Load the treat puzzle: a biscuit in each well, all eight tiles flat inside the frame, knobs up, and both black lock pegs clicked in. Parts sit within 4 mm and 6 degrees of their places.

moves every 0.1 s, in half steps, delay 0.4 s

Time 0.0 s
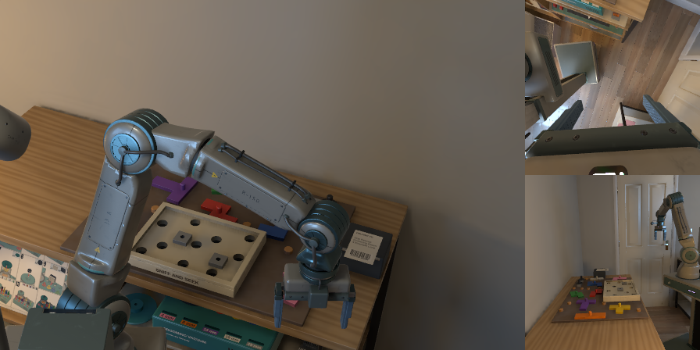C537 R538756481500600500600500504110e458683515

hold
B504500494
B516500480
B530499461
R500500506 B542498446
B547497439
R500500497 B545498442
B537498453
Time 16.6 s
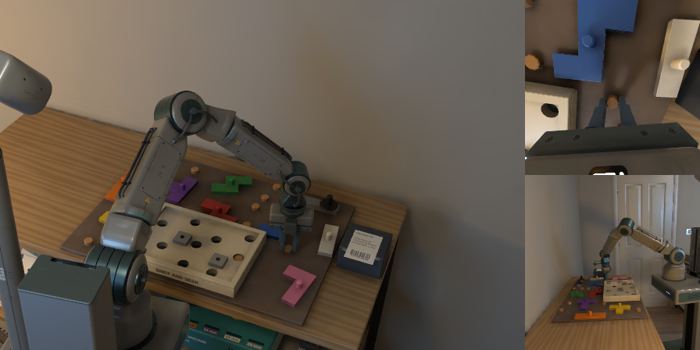C537 R538832619501600500600499490022e467723603

R414470446499526501500e430444464
R411482443500526500500e432452462
R409494443500528500500
R409502443499528501500
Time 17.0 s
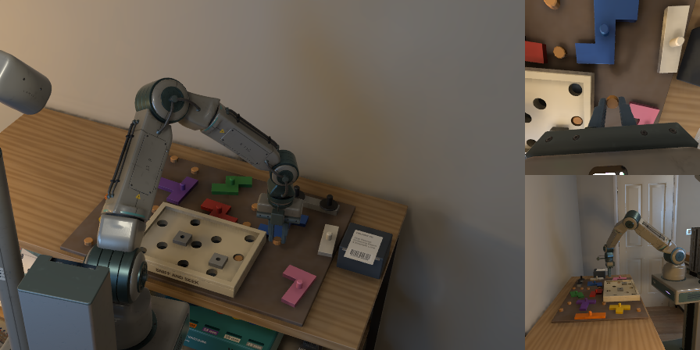C537 R525820611501600501597499477022e455711597

R411510443499528501500
R414516446499526501500
R428522455499520501500
R446524466499516499500e478494488
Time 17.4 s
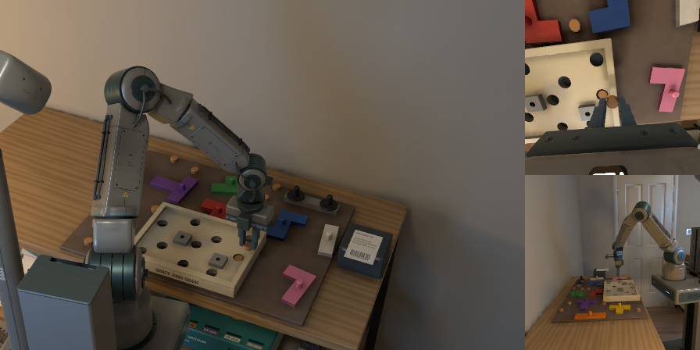C537 R506819599501600501591499458022e441701588

R470524479e490504504
R486520491500504500500
R497512497
hold
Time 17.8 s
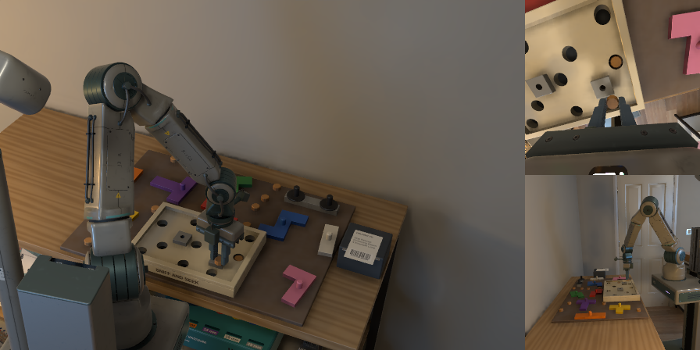C537 R490823590501600500583499444022e434697583

R500500500
hold
hold
hold
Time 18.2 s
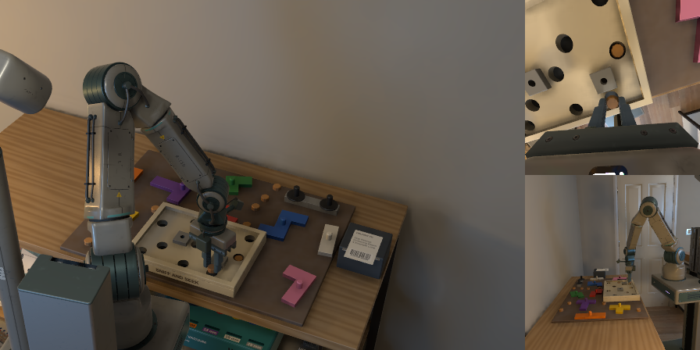C537 R489826588501600500582499442022e435697584

R500504503
R498508504
R500512503
R500514500
R500512500
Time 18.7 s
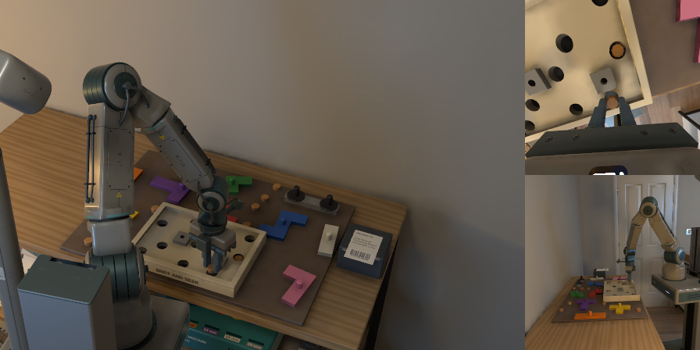C537 R489826589501600500582499442022e435698584

R500510500
hold
hold
hold
